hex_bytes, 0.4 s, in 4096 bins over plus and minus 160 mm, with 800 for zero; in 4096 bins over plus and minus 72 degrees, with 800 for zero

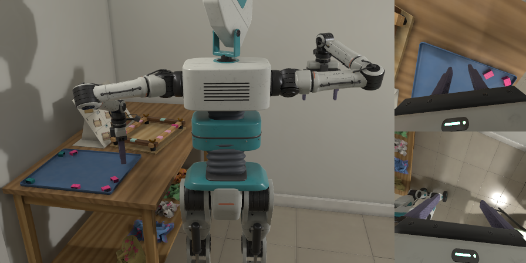R 548 547 1734, 0 100 0, 100 0 -6, 128. L -371 801 1663, -1 100 0, 27 0 -96, 49. Base. Camera 1623, -1 38 93, 100 3 0

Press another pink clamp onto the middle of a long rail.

80A7F57FA8008008000007F58087FE8008008009DE6AA7E38F4
